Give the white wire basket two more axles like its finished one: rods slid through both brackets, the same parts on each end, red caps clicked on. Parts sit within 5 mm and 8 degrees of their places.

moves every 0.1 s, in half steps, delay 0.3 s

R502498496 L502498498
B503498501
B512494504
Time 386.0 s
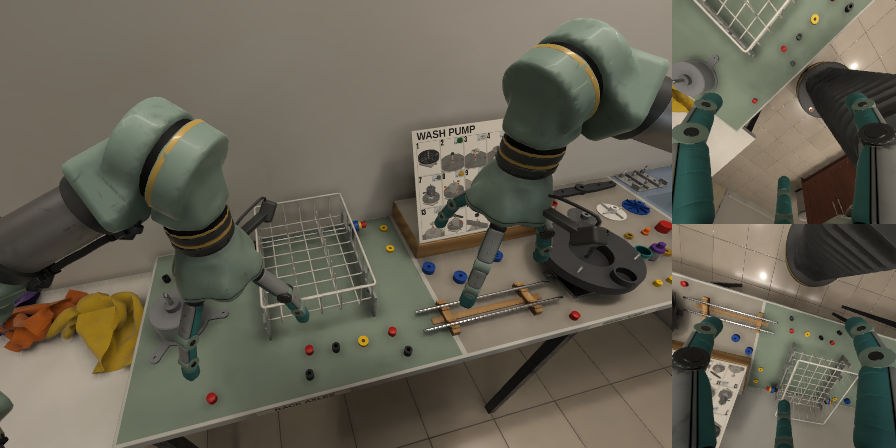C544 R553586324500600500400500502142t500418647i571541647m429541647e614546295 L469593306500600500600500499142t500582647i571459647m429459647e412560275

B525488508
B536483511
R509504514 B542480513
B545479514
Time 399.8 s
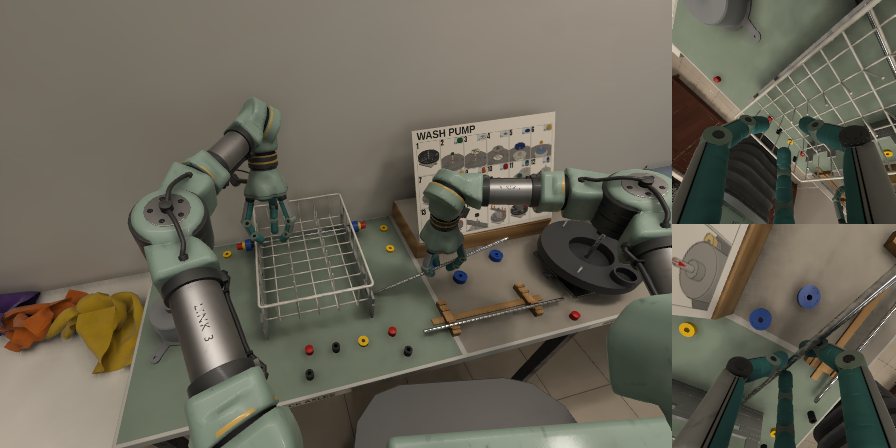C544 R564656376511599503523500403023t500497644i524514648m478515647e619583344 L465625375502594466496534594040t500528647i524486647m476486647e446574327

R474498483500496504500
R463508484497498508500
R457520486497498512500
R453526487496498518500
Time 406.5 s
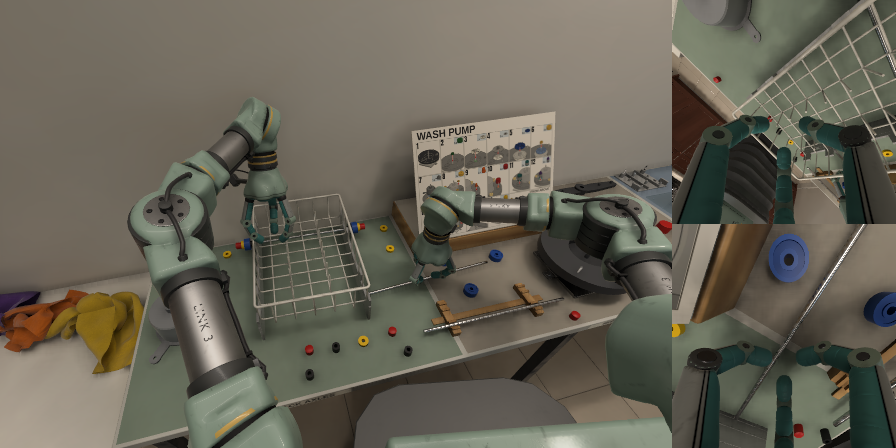C544 R558671379500600500527500404030t500477633i520511632m480512632e619596345 L465625375502594466496534594040t500528647i524486647m476486647e446574327

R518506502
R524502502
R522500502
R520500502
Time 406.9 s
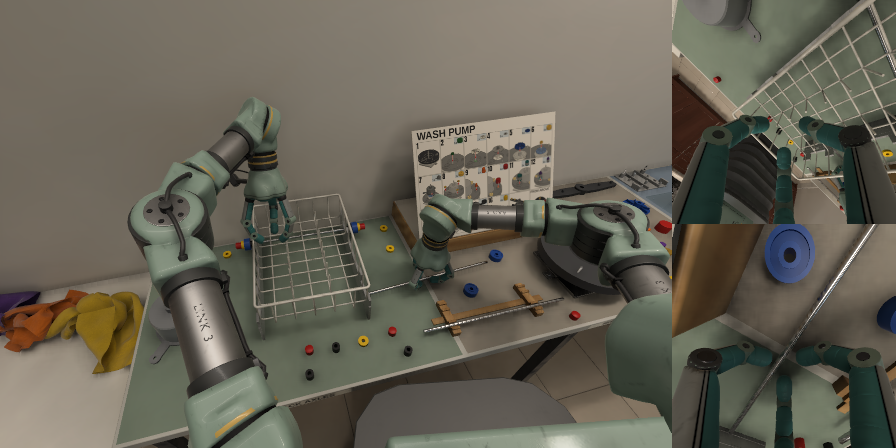C544 R559676379500600500527500404030t500477633i520511632m480512632e619599345 L465625375502594466496534594040t500528647i524486647m476486647e446574327

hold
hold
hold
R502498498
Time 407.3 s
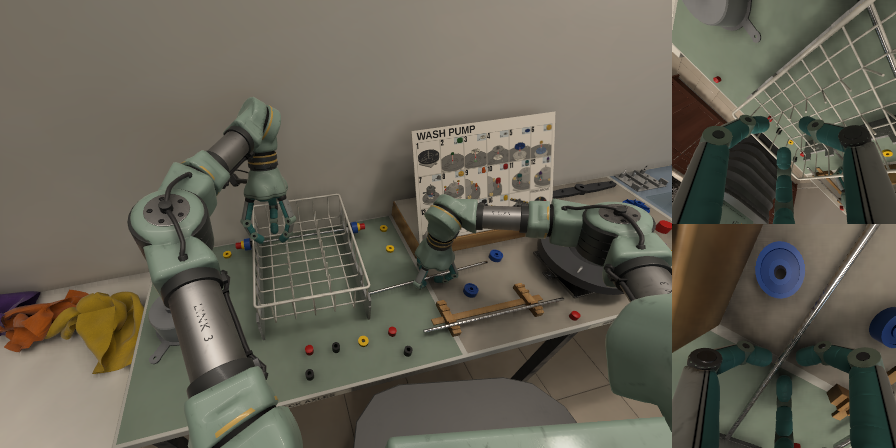C544 R562677380500600500527500404030t500477633i520511632m480512632e621599344 L465625375502594466496534594040t500528647i524486647m476486647e446574327

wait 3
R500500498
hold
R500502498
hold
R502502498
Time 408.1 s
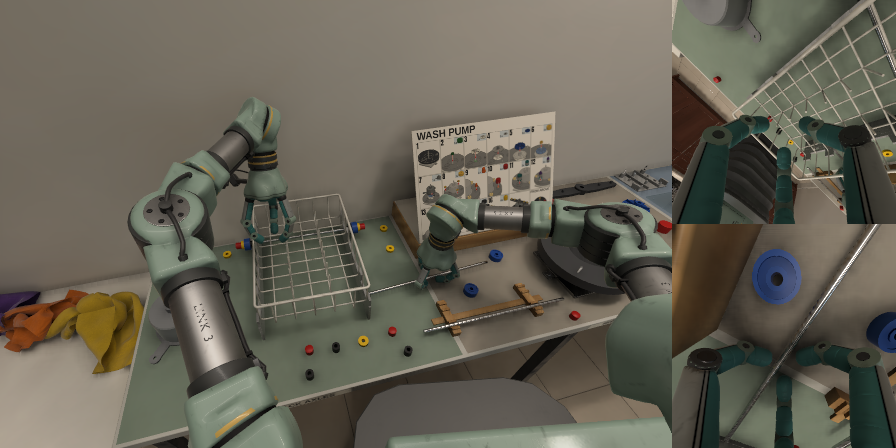C544 R563677380500600500527500404030t500477633i520511632m480512632e622599344 L465625375502594466496534594040t500528647i524486647m476486647e446574327

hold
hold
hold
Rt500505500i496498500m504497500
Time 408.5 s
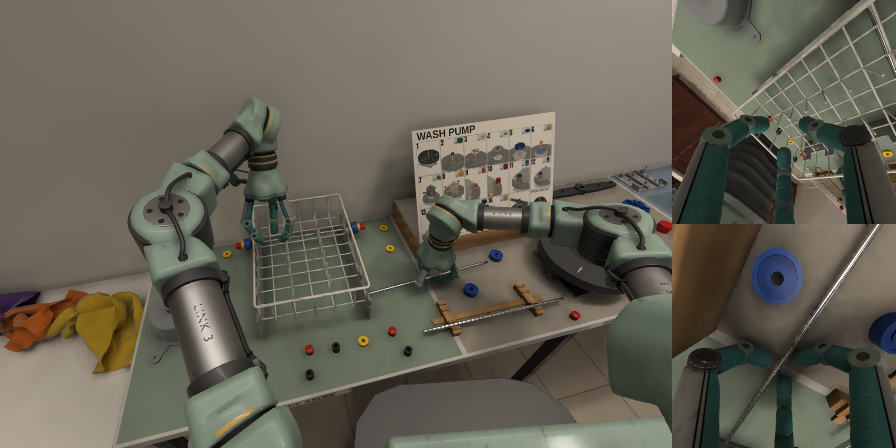C544 R563678380500600500527500404030t500477633i520511632m480512632e622600344 L465625375502594466496534594040t500528647i524486647m476486647e446574327

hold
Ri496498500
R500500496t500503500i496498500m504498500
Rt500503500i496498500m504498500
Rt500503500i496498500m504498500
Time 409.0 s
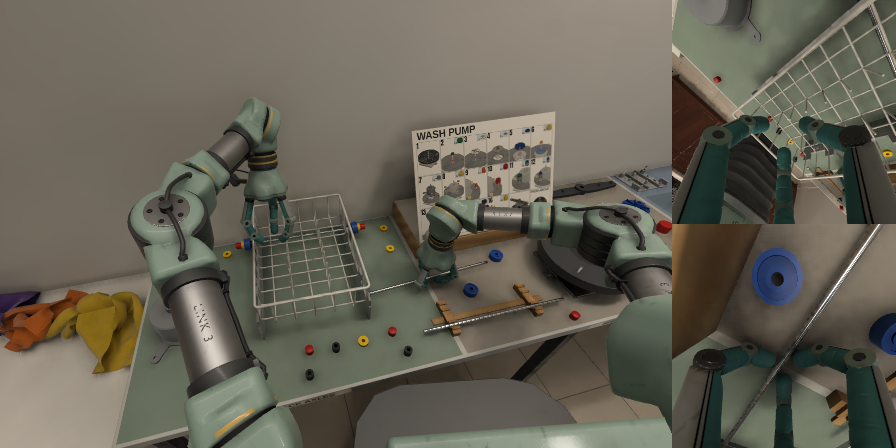C544 R563678380500600500527500404022t500482632i517510632m483509632e622600344 L465625375502594466496534594040t500528647i524486647m476486647e446574327

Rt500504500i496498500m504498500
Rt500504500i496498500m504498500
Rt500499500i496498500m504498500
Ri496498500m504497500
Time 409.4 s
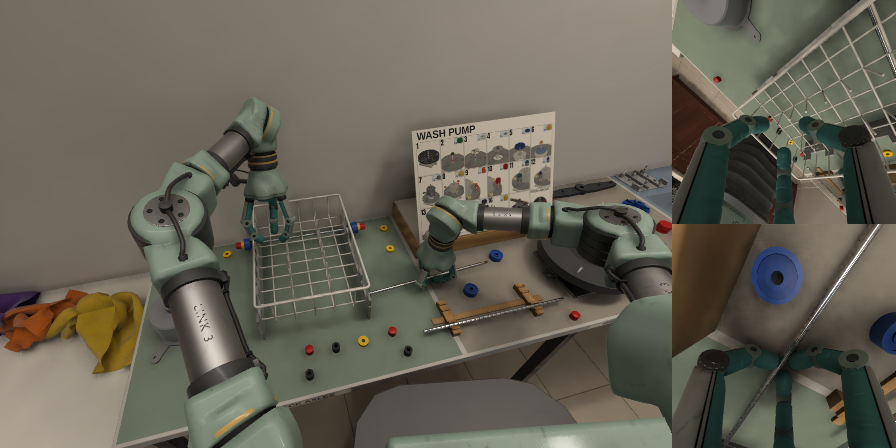C544 R563678380500600500527500404013t500485632i513507632m488507632e622600344 L465625375502594466496534594040t500528647i524486647m476486647e446574327

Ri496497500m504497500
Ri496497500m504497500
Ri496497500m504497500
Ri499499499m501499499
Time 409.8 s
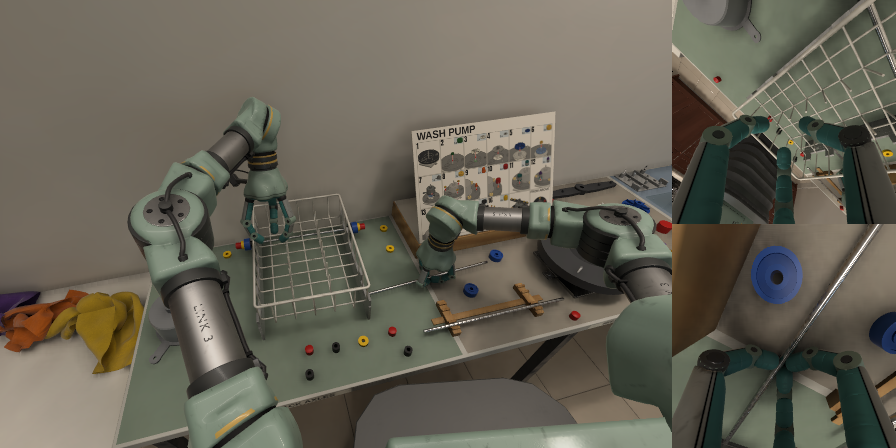C544 R563678380500600500527500404008t500485632i509506632m491506632e622600344 L465625375502594466496534594040t500528647i524486647m476486647e446574327

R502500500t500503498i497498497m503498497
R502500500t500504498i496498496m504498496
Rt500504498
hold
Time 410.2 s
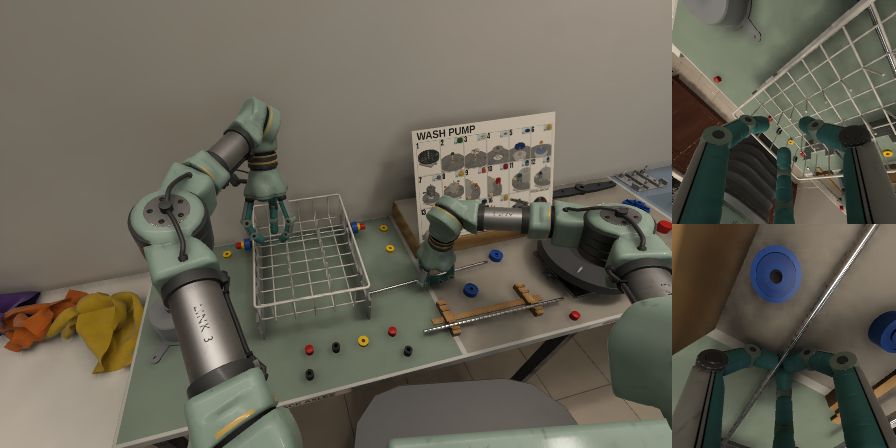C544 R563678380500600500527500404005t500484633i507504633m493504633e622600344 L465625375502594466496534594040t500528647i524486647m476486647e446574327

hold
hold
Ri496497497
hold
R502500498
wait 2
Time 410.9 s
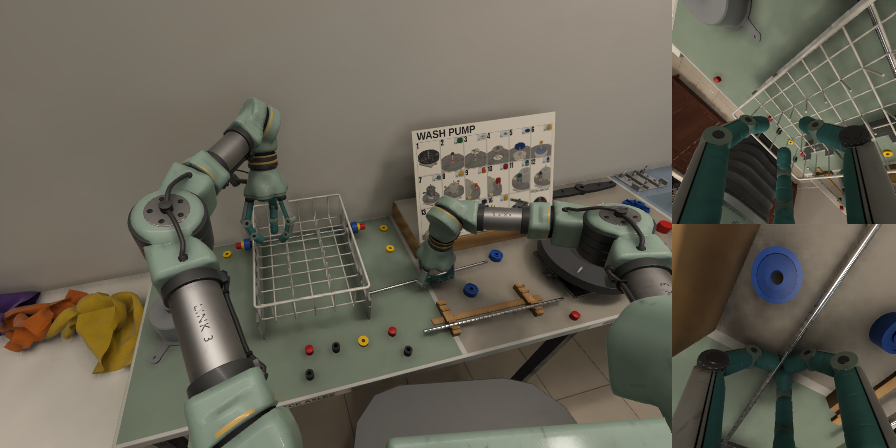C544 R563678380500600500527500404005t500485632i507504632m493504632e622600344 L465625375502594466496534594040t500528647i524486647m476486647e446574327

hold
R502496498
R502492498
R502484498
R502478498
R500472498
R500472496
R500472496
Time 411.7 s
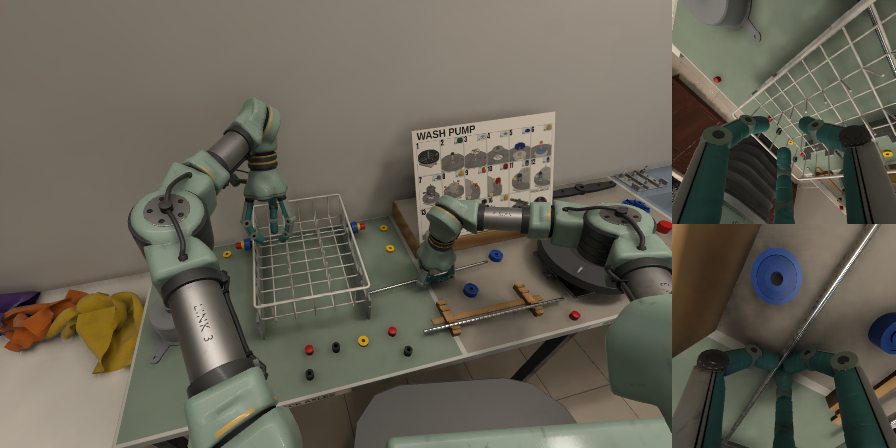C544 R563678380500600500527500404005t500485632i507504632m493504632e622600344 L465625375502594466496534594040t500528647i524486647m476486647e446574327

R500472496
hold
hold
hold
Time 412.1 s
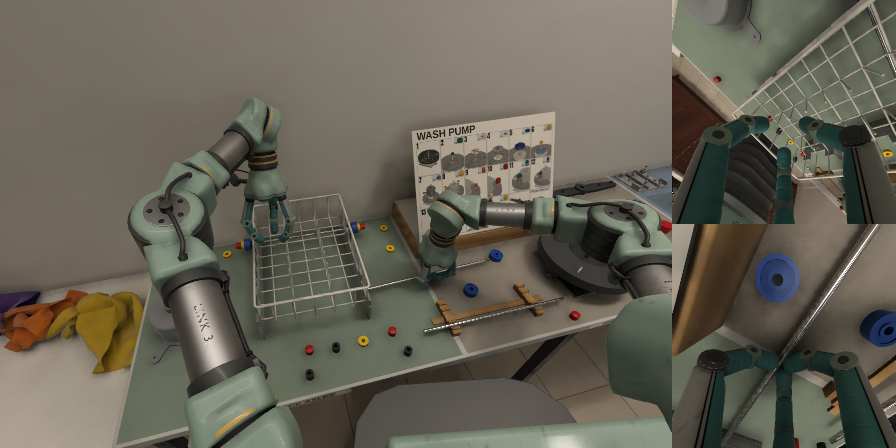C544 R563674380500600500527500404005t500485632i507504632m493504632e622597344 L465625375502594466496534594040t500528647i524486647m476486647e446574327

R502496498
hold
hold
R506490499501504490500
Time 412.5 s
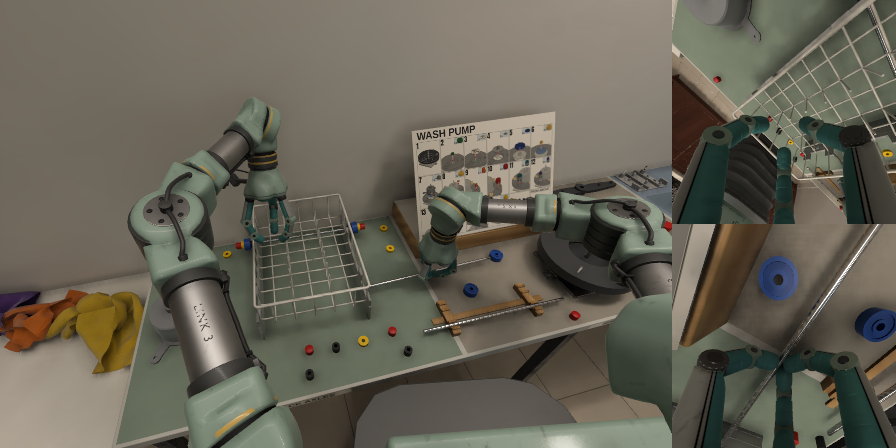C544 R563672380500600500527500404005t500485632i507504632m493504632e622596344 L465625375502594466496534594040t500528647i524486647m476486647e446574327

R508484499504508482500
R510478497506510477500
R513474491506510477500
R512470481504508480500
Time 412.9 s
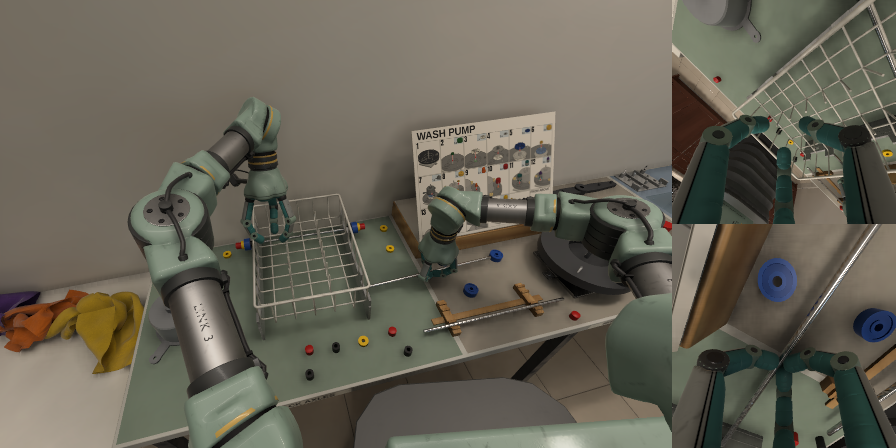C544 R563672380500600500527500404005t500485632i507504632m493504632e622596344 L465625375502594466496534594040t500528647i524486647m476486647e446574327

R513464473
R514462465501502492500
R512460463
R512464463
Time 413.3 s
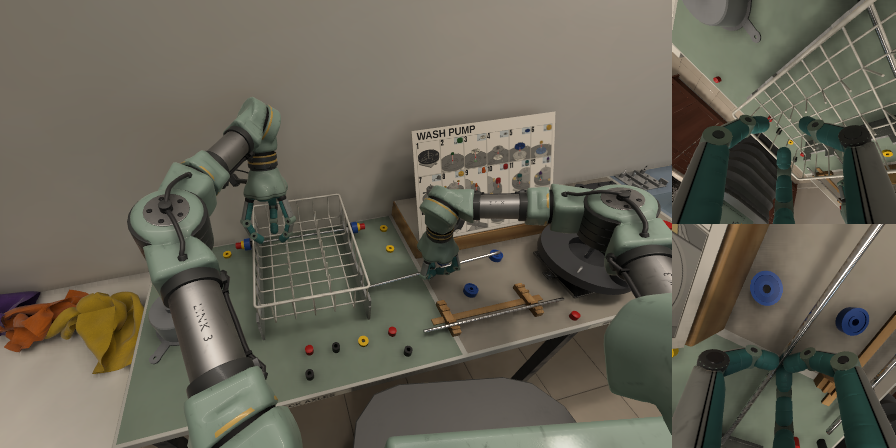C544 R565668379514599503522500402005t500485632i507504632m493504632e618591345 L465625375502594466496534594040t500528647i524486647m476486647e446574327

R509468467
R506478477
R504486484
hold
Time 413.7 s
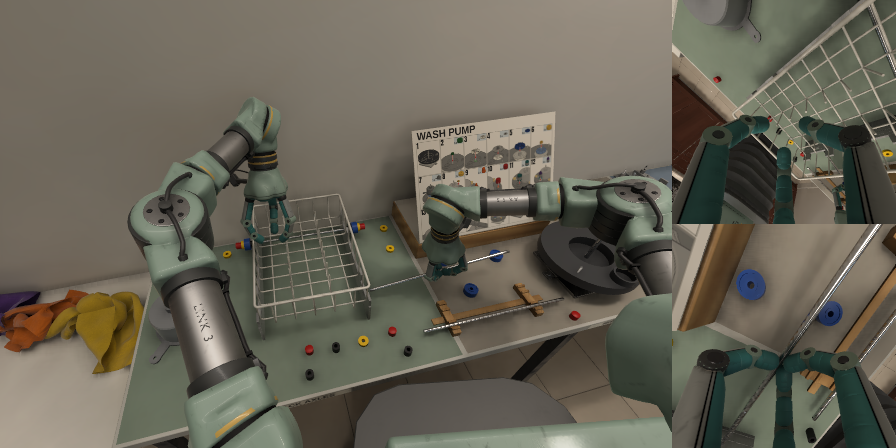C544 R567662374516599503521499402005t500485632i507504632m493504632e620586344 L465625375502594466496534594040t500528647i524486647m476486647e446574327

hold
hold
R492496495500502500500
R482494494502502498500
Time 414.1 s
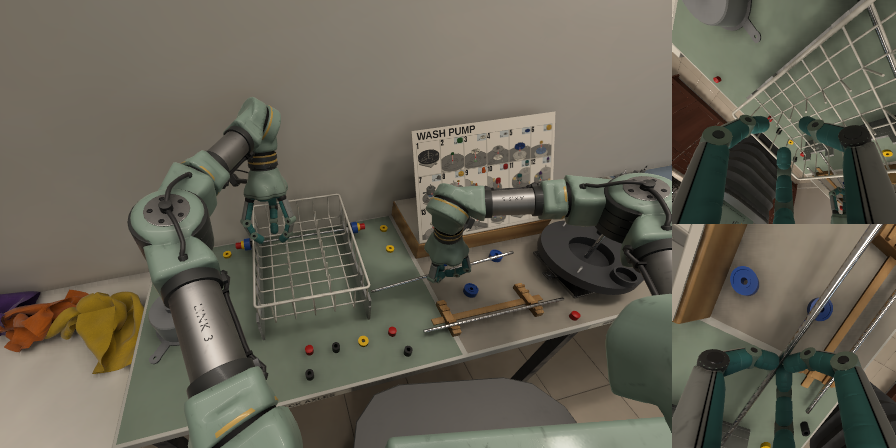C544 R567661372516599503521499402005t500485632i507504632m493504632e621584344 L465625375502594466496534594040t500528647i524486647m476486647e446574327

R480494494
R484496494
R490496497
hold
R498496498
